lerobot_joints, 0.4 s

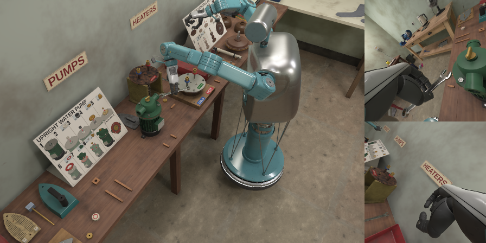R joints 103 74 -66 129 63 -65 48, 535 -270 334, 41 8 -91, 89 19 42, 5, tips 18 32 106, 18 62 108, 6 43 74. L joints 135 13 -132 69 118 -112 155, 543 235 253, -4 3 -100, 46 -89 -4, 8, tips 16 -35 124, 24 -59 125, 7 -58 125. Torso joints 214. Base. Camera 282 1415 1347, 12 -66 -74, -98 -18 0
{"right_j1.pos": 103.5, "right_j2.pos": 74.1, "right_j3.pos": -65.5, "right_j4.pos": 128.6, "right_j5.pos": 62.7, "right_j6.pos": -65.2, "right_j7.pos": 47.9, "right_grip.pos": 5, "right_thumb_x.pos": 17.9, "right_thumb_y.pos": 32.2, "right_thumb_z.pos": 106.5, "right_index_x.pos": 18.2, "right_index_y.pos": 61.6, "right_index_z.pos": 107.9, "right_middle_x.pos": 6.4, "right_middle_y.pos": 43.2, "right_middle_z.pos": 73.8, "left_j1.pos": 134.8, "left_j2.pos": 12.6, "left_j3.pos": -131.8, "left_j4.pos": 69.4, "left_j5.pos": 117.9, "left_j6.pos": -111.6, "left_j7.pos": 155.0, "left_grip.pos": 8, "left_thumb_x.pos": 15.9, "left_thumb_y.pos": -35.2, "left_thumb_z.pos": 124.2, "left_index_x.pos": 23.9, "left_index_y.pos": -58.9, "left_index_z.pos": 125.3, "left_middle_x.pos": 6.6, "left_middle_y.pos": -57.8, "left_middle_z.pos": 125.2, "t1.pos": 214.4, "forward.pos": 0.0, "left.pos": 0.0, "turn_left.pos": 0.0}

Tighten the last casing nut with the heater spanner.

{"right_j1.pos": 103.5, "right_j2.pos": 74.1, "right_j3.pos": -65.5, "right_j4.pos": 128.6, "right_j5.pos": 62.7, "right_j6.pos": -65.3, "right_j7.pos": 47.9, "right_grip.pos": 5, "right_thumb_x.pos": 17.6, "right_thumb_y.pos": 32.1, "right_thumb_z.pos": 106.8, "right_index_x.pos": 18.2, "right_index_y.pos": 60.9, "right_index_z.pos": 108.1, "right_middle_x.pos": 6.3, "right_middle_y.pos": 43.2, "right_middle_z.pos": 73.2, "left_j1.pos": 129.3, "left_j2.pos": 11.7, "left_j3.pos": -133.6, "left_j4.pos": 71.8, "left_j5.pos": 117.1, "left_j6.pos": -105.0, "left_j7.pos": 159.4, "left_grip.pos": 0, "left_thumb_x.pos": 17.4, "left_thumb_y.pos": -56.2, "left_thumb_z.pos": 116.2, "left_index_x.pos": 22.1, "left_index_y.pos": -48.3, "left_index_z.pos": 121.1, "left_middle_x.pos": 6.2, "left_middle_y.pos": -47.7, "left_middle_z.pos": 120.4, "t1.pos": 214.1, "forward.pos": 0.0, "left.pos": 0.1, "turn_left.pos": 0.0}
